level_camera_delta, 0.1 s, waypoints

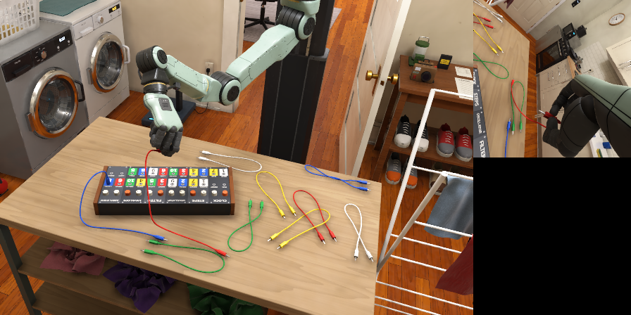R -171 719 949, -25 93 -28, 63 -7 -77, 0, tips 22 43 128, 25 65 131, 8 54 76, -14 52 67. Base. Camera 993, 4 60 80, 100 -6 0

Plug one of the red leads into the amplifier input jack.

R472516511497497506500t503523486i505476483m500500500r500500500 B500500500
